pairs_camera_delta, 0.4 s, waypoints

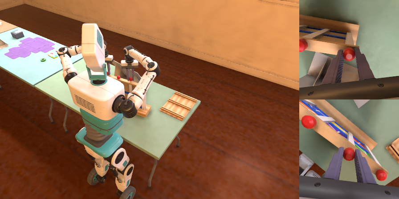R -154 -167 1701, -1 75 67, 100 -5 6, 27. L -363 -226 1785, -1 75 66, -99 -9 10, 28. Base. Camera 1334, 1 -75 -66

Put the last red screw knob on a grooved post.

R: position x=+0 y=+4 z=+3 rotation rx=+0.2 ry=-0.1 rz=+0.2 grip=-27 | L: position x=+0 y=+0 z=-1 rotation rx=+0.0 ry=-0.1 rz=+0.1 grip=-28 | base forward=+0 left=+0 turn_left=+0.0
